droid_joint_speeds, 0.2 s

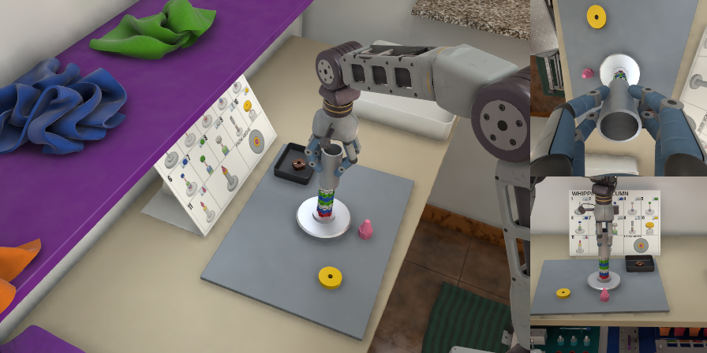R joints 46 24 91 0 66 -37, 687 -405 1048, -1 1 -100, 99 -16 -1, 24, tips 19 -19 146, 18 21 146, -18 23 146, -18 -21 147. Torso joints 369. Base. Camera 669 422 1821, 14 -69 -71, -98 -19 -1

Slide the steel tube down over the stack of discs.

[0.00, 0.00, -0.01, 0.00, 0.02, 0.28, 0.93, 0.000, 0.000, 0.000, 0.000, -0.005, -0.005, 0.000, 0.000, 0.000, 0.000, 0.000, 0.000, 0.000, 0.000, 0.000, 0.00]
